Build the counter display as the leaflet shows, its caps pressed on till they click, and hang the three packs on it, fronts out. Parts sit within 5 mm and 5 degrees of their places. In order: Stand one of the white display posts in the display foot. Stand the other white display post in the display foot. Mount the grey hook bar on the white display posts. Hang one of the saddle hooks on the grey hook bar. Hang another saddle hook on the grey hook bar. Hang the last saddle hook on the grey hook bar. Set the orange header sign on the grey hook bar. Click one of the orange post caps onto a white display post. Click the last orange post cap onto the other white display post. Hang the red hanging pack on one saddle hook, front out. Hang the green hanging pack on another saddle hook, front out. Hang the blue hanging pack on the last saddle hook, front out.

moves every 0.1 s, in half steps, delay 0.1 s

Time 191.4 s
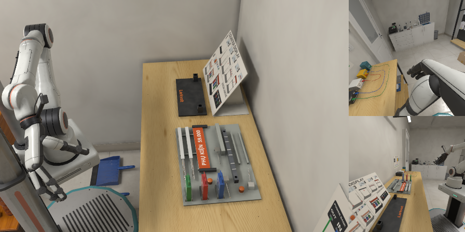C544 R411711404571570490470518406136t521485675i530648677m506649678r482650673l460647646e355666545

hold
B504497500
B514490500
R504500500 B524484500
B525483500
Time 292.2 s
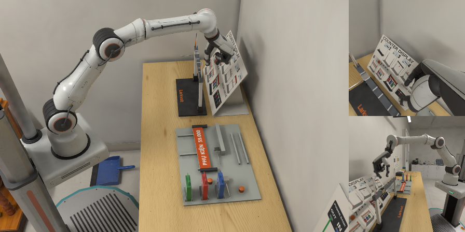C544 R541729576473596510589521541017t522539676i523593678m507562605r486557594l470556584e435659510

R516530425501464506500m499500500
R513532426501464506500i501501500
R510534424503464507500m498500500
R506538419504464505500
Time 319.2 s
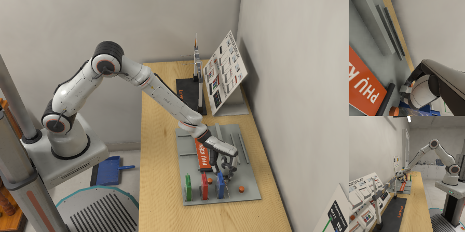C544 R543787452505581441600501509002t521548676i523580677m510564590r486560581l469559573e437656484

Rt501505499
R499496502500502500500m500499502r500500501
R503492507500506500500
R508488514500512500500
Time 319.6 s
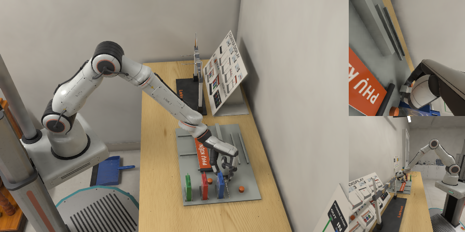C544 R544787453504581441600501508002t522548676i523581678m509563592r486560582l469559574e437656484

R511490521500518500500
R514496527500520500500i501495499l500499501
R514498530500522500500
R514498530499522502500t501506499i501493498m500501499r500500499l501500500
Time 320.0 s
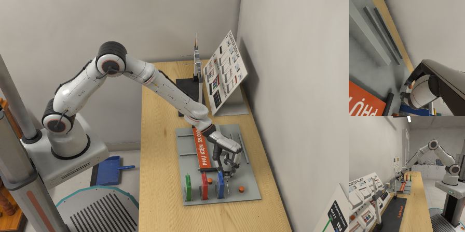C544 R546786457496581442600501494002t522548676i523581678m509563592r486560582l469558574e439658487

R514498530499522502500t500505499i500495498
R515498528498522499500t500504499i500496499
R515498528498524499500t501506499i501495499
R514498527500522500500t501507498i501493498l500500499
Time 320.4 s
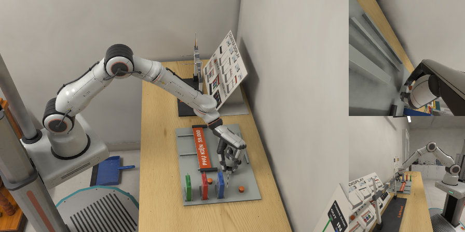C544 R550786464486581443597501477002t522548676i523581678m510564591r486560581l470559574e445664493

R515498528500522500500t501508498i501492497m500500499r500501498
R515498526498520499500t501509498i501491497l500501499
R509504520500514500500t501510497i502490497m500500499
R504508512500508500500t501511497
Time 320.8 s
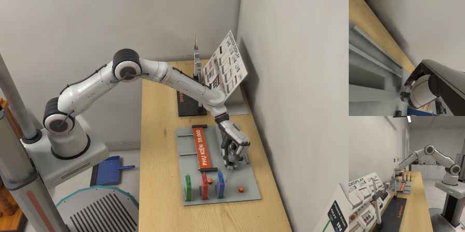C544 R553786470476581446592501461001t522549676i523580677m510564590r486561580l469559573e450673498

R501506503500504500500t501511497i501490497m500500499
Rt501507498i501493498l500500499
Rt500504499i500496499l501500500
Rm499500501r499500501l501499501
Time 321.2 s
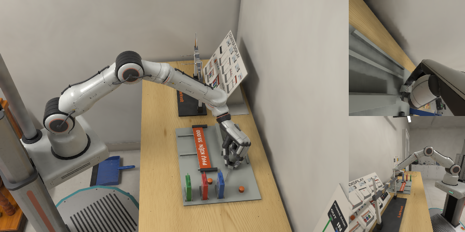C544 R553787470475581446591501460002t522549676i523580678m510564589r486561580l469560572e451675498

Rt500503499i500497499m500500501r500500501
Rt500501500i500499500l499500500
Rt501500500i501500500m500500499r500500499
Rt500499500i500501500m500500499r500500499l500501499
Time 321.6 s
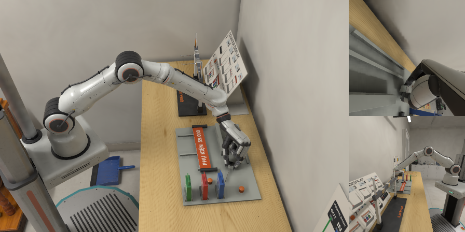C544 R553787470475581446592501460003t521548676i523581678m510564590r486561581l468559573e451675498

Rt500499500i500501500
Rt500498500i499502500
Rt500494500i499508500m500499502r500499502l501499502
Rt500490500i499513500m500501505r500498506l501498505
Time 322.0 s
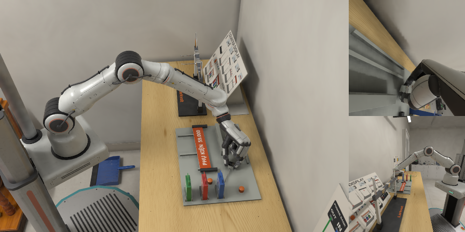C544 R553787470475581446592501460008t522544677i522585678m510563590r486560580l468559573e451675498

Rt500492500m499499506r500498505l501497507
Rt500497500i499505500m499499510r500498509l500499503
Rl501498504
Rm500502505r500499506l501498504
